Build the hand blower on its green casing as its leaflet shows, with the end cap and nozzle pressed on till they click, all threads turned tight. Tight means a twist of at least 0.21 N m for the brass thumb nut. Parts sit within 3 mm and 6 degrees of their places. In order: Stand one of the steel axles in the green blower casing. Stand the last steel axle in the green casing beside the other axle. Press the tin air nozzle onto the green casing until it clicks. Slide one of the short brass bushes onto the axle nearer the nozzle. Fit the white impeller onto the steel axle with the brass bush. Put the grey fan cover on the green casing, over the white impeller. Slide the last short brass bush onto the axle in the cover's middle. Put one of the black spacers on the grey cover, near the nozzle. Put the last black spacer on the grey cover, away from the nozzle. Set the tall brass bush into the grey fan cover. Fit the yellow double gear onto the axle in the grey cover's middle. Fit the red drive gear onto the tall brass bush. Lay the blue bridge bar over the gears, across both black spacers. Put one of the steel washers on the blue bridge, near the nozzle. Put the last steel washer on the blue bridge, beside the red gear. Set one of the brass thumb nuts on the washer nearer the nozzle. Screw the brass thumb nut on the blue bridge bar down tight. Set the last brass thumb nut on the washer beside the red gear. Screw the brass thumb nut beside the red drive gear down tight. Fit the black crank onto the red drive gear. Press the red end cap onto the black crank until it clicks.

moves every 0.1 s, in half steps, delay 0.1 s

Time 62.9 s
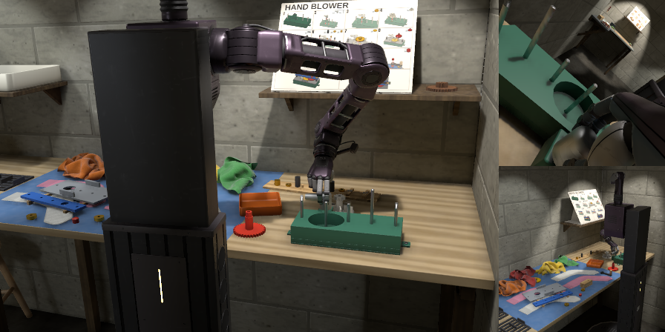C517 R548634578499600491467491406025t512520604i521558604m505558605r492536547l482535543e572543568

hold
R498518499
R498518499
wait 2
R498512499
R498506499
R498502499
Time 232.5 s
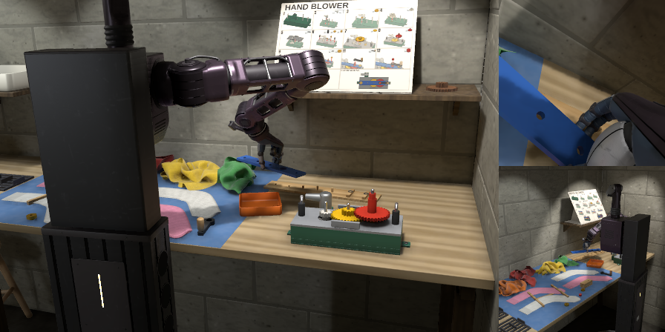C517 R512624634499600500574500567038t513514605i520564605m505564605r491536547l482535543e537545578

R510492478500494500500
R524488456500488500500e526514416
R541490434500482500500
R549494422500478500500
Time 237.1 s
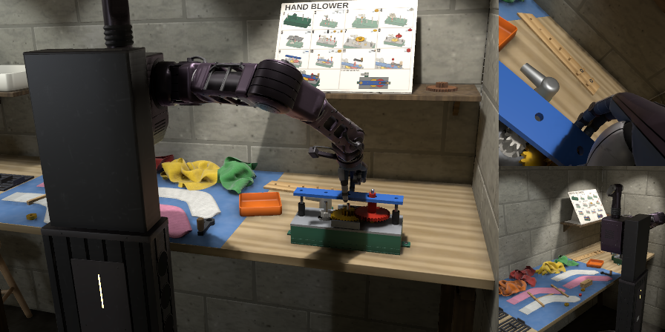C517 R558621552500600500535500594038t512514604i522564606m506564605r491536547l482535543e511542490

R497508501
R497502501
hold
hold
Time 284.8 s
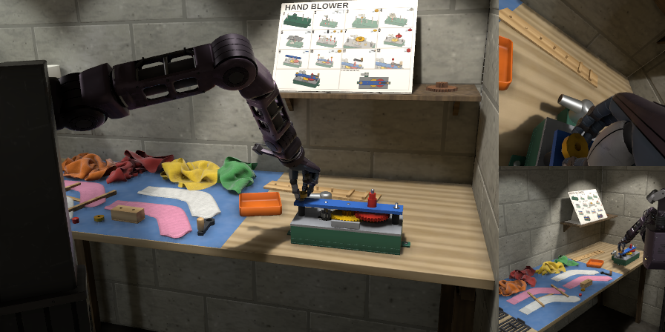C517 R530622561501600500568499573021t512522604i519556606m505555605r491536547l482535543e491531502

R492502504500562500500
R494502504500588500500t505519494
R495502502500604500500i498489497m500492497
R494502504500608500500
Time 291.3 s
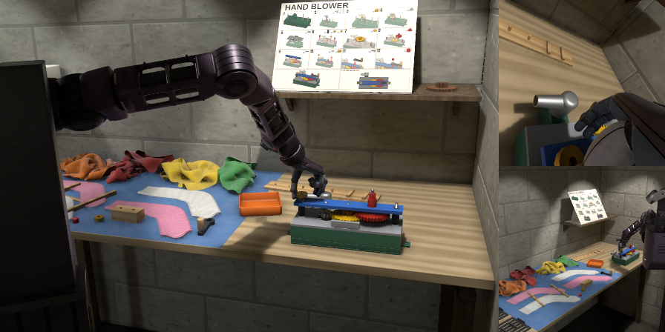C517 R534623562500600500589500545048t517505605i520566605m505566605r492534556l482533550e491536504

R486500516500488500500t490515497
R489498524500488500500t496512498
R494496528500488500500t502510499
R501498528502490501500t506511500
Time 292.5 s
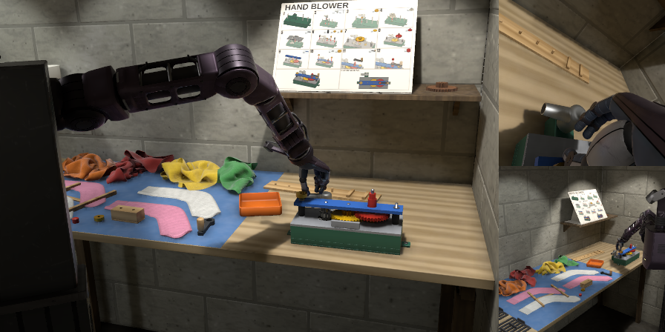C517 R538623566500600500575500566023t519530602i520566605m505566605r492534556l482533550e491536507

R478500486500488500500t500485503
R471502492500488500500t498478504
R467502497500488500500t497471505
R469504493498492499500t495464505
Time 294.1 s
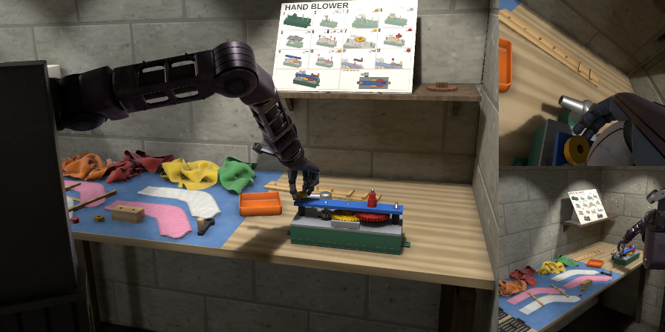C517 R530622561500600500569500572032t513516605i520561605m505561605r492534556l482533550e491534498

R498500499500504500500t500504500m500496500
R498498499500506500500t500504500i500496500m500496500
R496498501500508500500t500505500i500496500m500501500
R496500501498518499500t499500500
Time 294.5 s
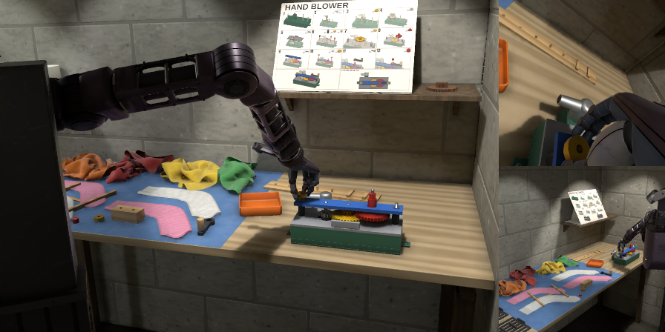C517 R530622561500600500572500569025t513520605i520557605m505558605r492534556l482533550e492535498

R496500499498530499500t500505499i500499500m500496499
R498498499500536500500t501515496i499495498m500490497r500500498l500500498
R497500501500536500500t502515496i499493498m500491498
R496500501501536498500t502517495i499492497m500491497r500500497
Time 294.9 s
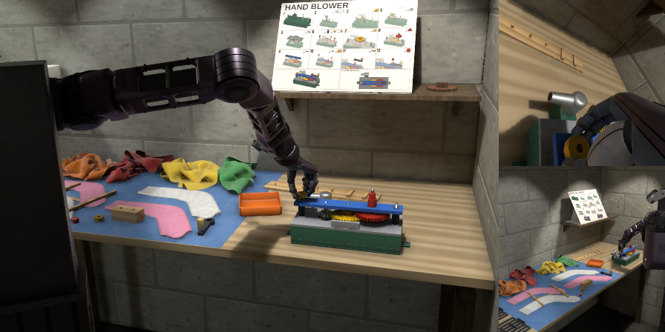C517 R530622561500600500584500555023t513522604i520556605m505558605r492534555l482533550e492537497

R496498499501536498500t501518495i499492498m500491497l501500498
R496498501500536500500t501519494i499491497m500490496r500500498
R496498501499536502500i498490497m500489496r500500498l501500498
R496500499500536500500t501520493i498489497r500500498l500500498
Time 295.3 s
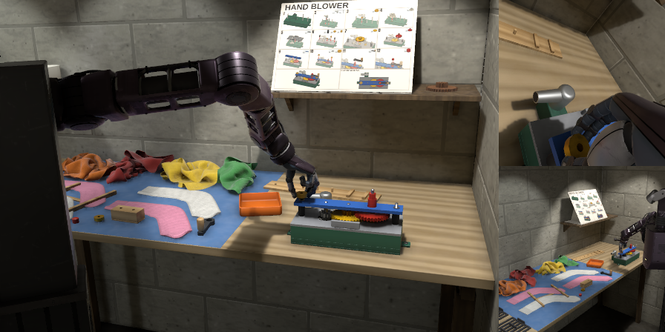C517 R530622561500600500597500526021t514523604i520556605m505557605r492534552l483533547e492539500

R496500501500536500500t501522492i498488497m499487495r500500498l500500498
R496498499498536499500t501523491i498487496m499486494r500500498l500500498
R494498498498536499500r500500498
R494498498500538500500r500501498
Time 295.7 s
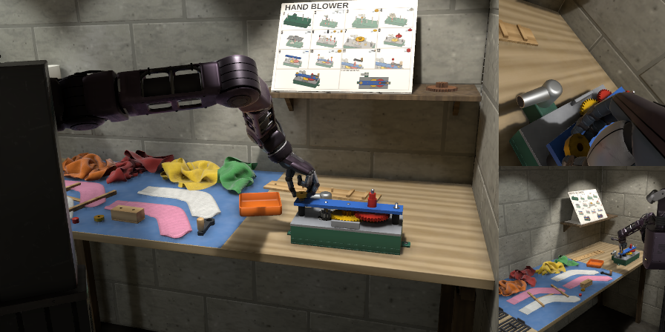C517 R530622561500600500600500499020t514524604i520556605m504558605r492534550l482533545e492541504

R494498498500538500500l500501499
R494498498500536500500
R494498498500534500500
R494498498499522502500r500501499l500501499
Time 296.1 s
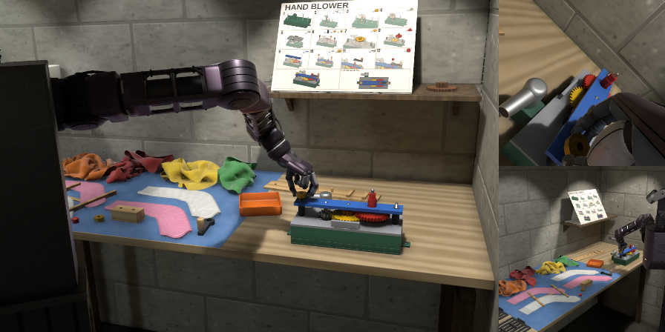C517 R530622561501600500596500471020t514524604i520556605m504558605r492535548l482534544e492543510

Rt499522492
hold
hold
R494498500500496500500t499511497i499493498m500493498
R496498501500492500500t500501500i500500501m500499500
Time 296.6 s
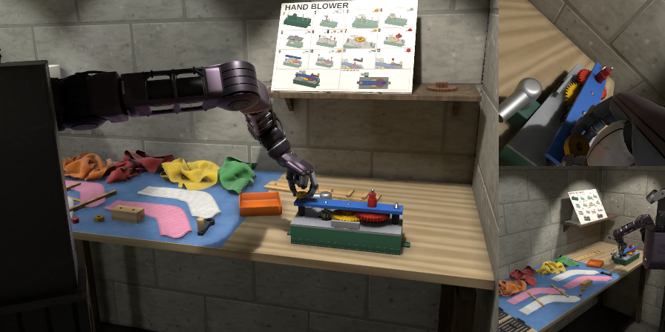C517 R530622561500600500594500465020t515524604i520556605m504558605r492536547l482535543e492544512

R496498501500490500500t500498500i500502500m500502500
R496500501500488500500t500496500i500504500m500504500
R497500501500488500500t499490500i500508499m500508499r500500501l500500501
R498500499500488500500t498491500i500508499m501509499r500498503l501498502e502504488
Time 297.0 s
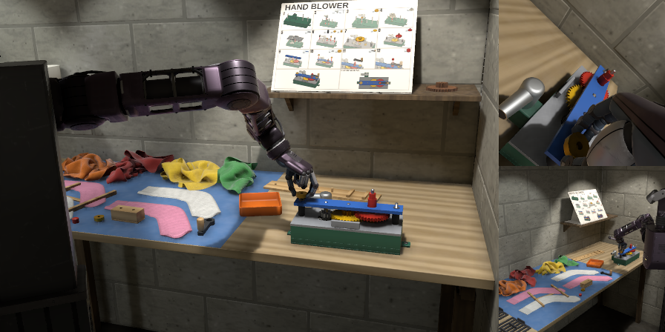C517 R530622561500600500596500471026t515522604i520560606m504561606r492536547l482535543e492543511

R498500499500484500500i500505500m501504500r500499505l500498504
R497498501500472500500i500501500m501500500l500499503
R498498499500448500500r500500502l500500502
R498498499500426500500i500499500r500500502l500501503
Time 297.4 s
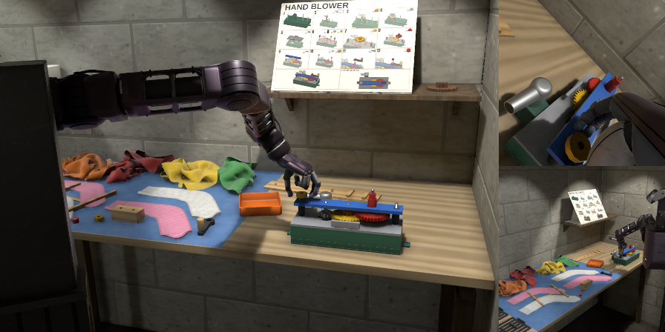C517 R530622561500600500599500485041t513513604i520567605m505567605r492534552l482533546e492543508

R498498499500416500500
R498498499500414500500l500500501
R498498499502414501500r500500502l500500501
R498498499502420501500
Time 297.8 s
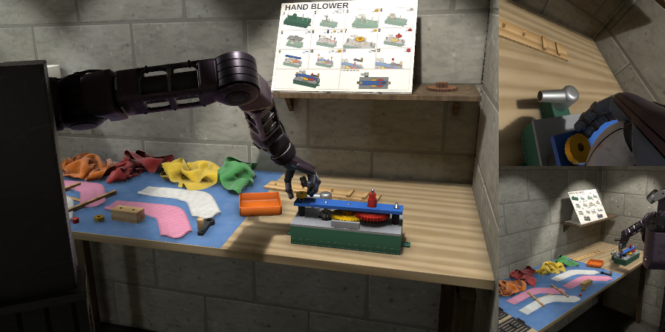C517 R530622561500600499590500543040t513513604i520566605m505566605r492534554l482534549e492538499

R498498499500452500500
R499498502500482500500l501499501
hold
hold
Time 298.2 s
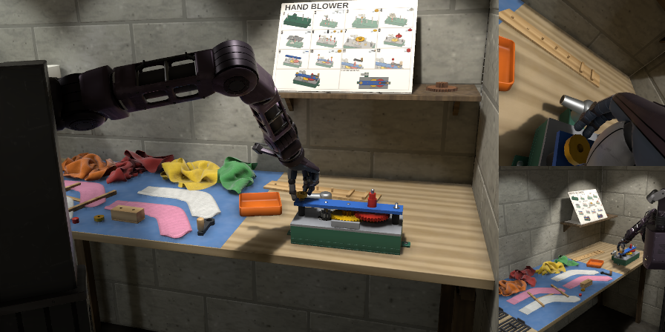C517 R530622561500600500567500574040t513513604i520566605m505566605r492534555l482533550e491534499

R504498508
R509498516
R505498523
R498498525
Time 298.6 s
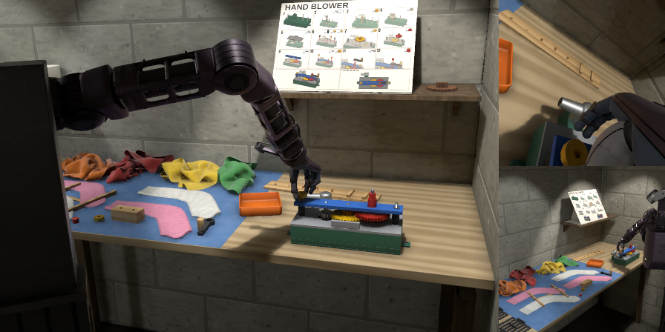C517 R531622562500600500567500574041t513513604i520566605m505566605r492534555l483533550e491533502

R498500525t500505500e502514513
R503500522t500507500
R510500519t500509500
R517500512t499511500
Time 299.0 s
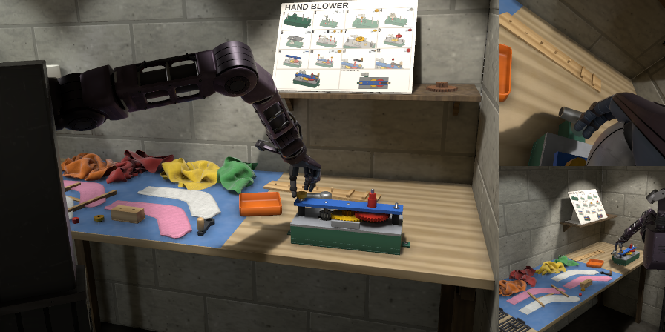C517 R531622567499600500567501574047t513506604i520566605m505566605r492534555l483533550e491535505

R520500503t497512500
R522500493501500498500t495511499
R517500483t492508499
R511500476t491502499
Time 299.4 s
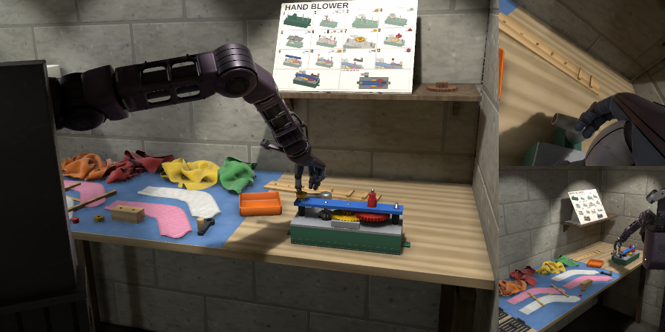C517 R535622569500600500567500574036t519518604i520566605m505566605r492534555l483533550e491536508

R501500473t491497500
R491500473t492492501
R482502479t494488501
R476502485t498484502e497486501
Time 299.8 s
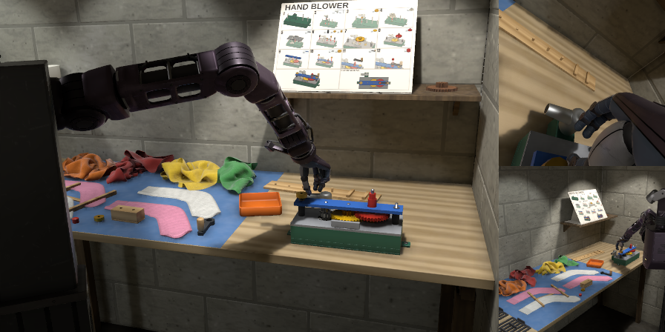C517 R537622566500600500567500574027t511527602i520566605m505566605r492534555l483533550e491534506

R470502495t502483502
R470502506t505484502
R476500515t508489501
R482500521t510495501
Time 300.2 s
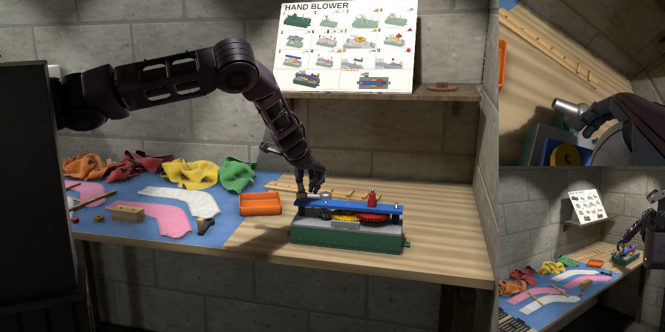C517 R533622563500600500567500574043t503510604i520566605m505566605r492534555l483533550e491533504

R489502524t510500501
R501502522t507504500
R509500516t505507500
R514500509t502507500
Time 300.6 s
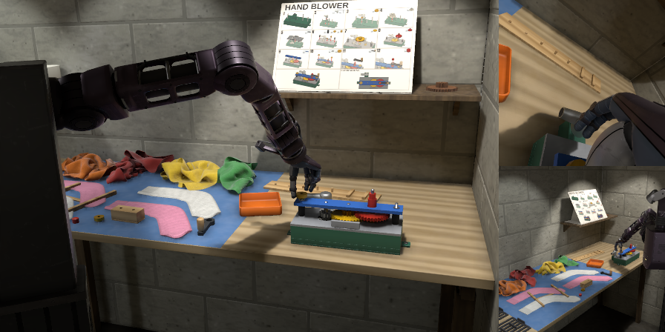C517 R532622567500600500567500574050t514503605i520566605m505566605r492534555l483533550e491534506

R516498502t499508500
R519500494t497510500
R516500486t495510500
R512500479t493508500
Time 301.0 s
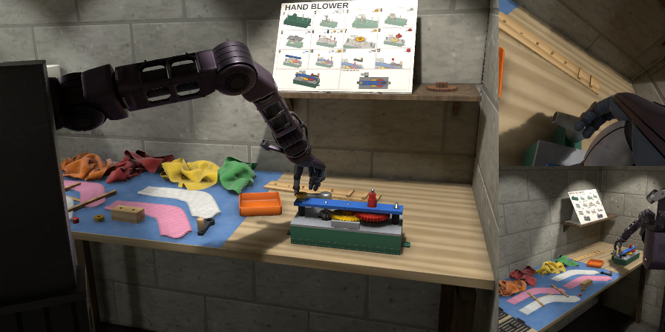C517 R535622569500600500567500574044t523509604i520566605m505566605r492534555l483533550e491535510

R504500472t490504500
R496500471t488498500
R486502474t487491501
R478502477t484485502e499488497
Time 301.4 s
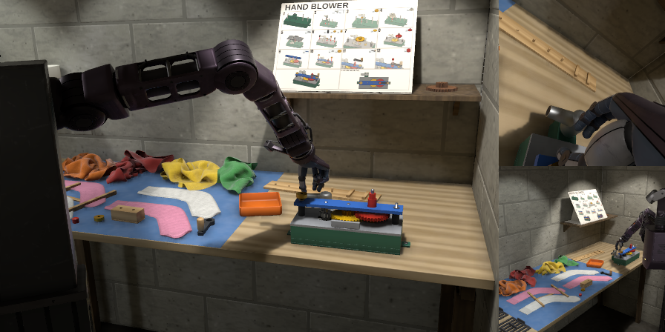C517 R537622566500600501567500574026t522528602i520566605m505566605r492534555l483533550e491534508

R471504485t485479503e499494491
R470504494t488472503e503506486
R471504502t493466504
R475504510t497462503
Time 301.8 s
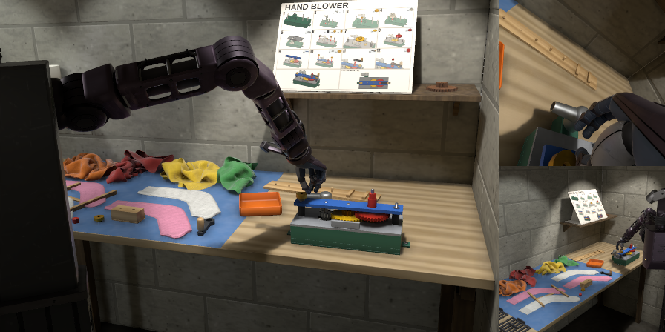C517 R534622564500600500567499574018t504535599i520566605m505566605r492534555l483533550e491532505

R481506519t504465502
R493506525t512478500
R508504520t514499502
R516502510t511513502
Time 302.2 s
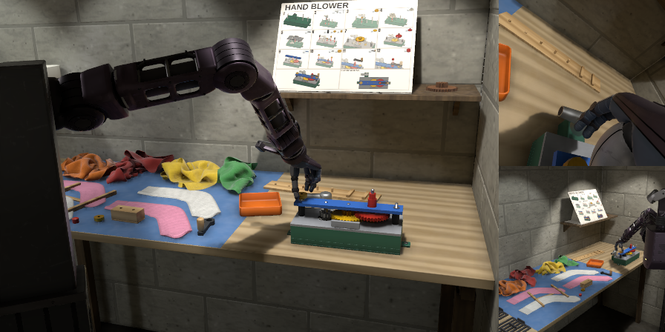C517 R532622567500600500567500574058t502495602i520566605m505566605r492534555l483533550e491533507

R516498502t508518502
R517498495t504523501
R519500490t497523499
R515500482t495523499
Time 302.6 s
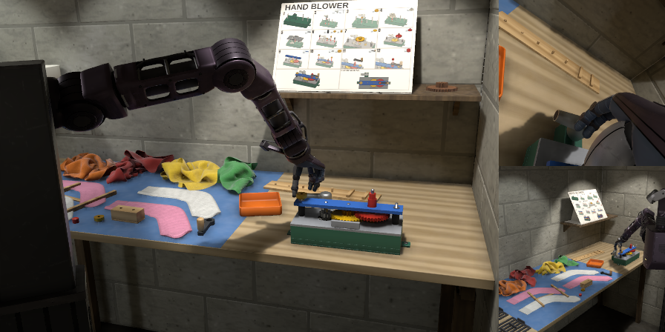C517 R535623569499600500567500574054t522500604i520566605m505566605r492534555l483533550e490534511

R507500475t491518499e498490499
R500500470t488512499e497486501
R486500474498498499500t487501500e501492485
R475500480t486493501
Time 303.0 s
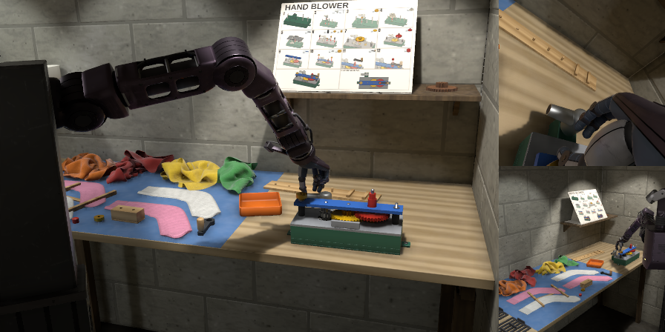C517 R537623566500600500568500574025t521528601i520566605m505566605r492534555l483533550e490532511

R472500490t488486503
R471502498t491479504
R472500507t495473505
R476500515500500500500t501468506
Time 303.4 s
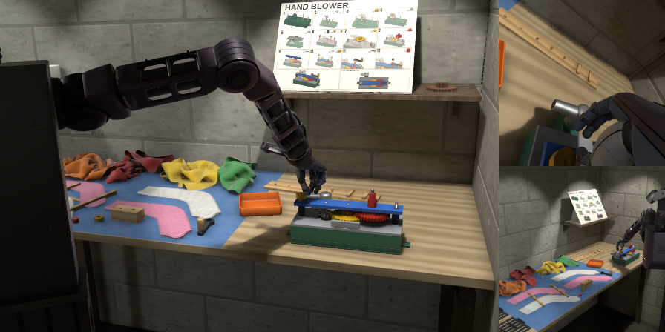C517 R534623564500600500567500574017t505536598i520566605m505566605r492534555l483533550e491533505

R481502519t505465505
R487502519t510463505
R492504516t516463504
R498504512t518464503e500514517
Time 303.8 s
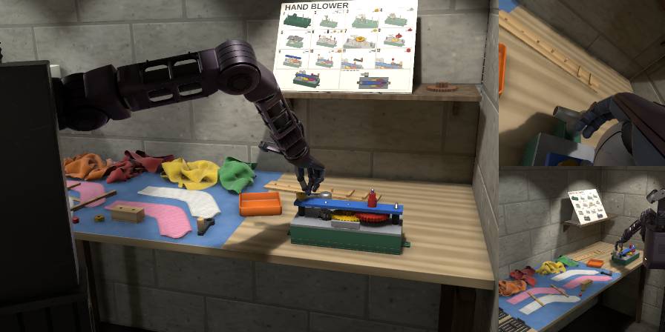C517 R534622567501600500567499574027t496527600i520566605m505566605r492534555l483533550e491534506

R502506505t523466501e499512515
R503506497t526469500
R502508490t529473498
R498506487t529480498
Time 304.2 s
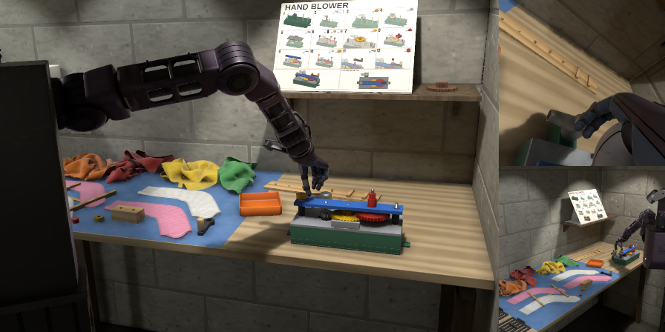C517 R537622568501600500566500575042t499511603i520566605m505566605r492534555l483533550e491534509

R490504488t526490498
R487500489t518504499
R485500488t508511500
R481500489t495516502e499490496
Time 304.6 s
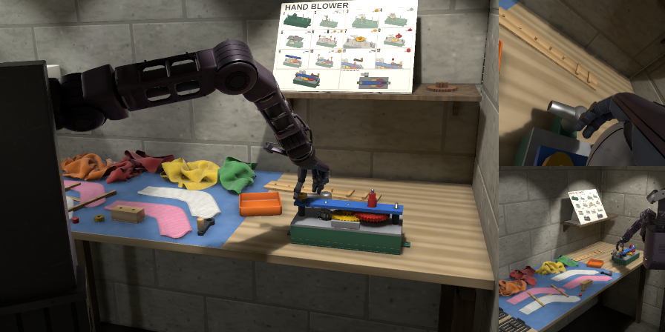C517 R536623565500600500567500575062t526492601i520566605m505566605r492534555l483533550e491534508

R476500496t489516503e502498490
R474500501t488513502
R475500493t492510501
R476502483t495508500
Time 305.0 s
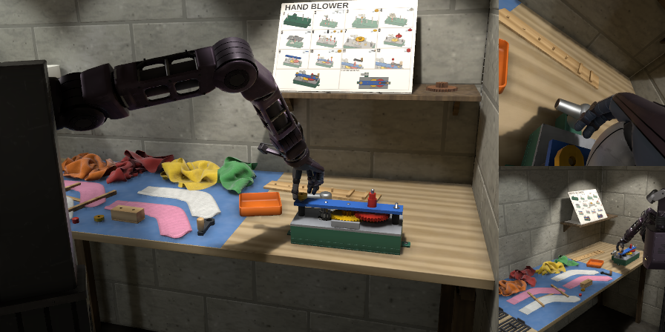C517 R533623564500600500567500574046t518507604i520566605m505566605r492534555l483533550e491533505

R483500488t496505500
Rt498501500
Rt499499500
hold
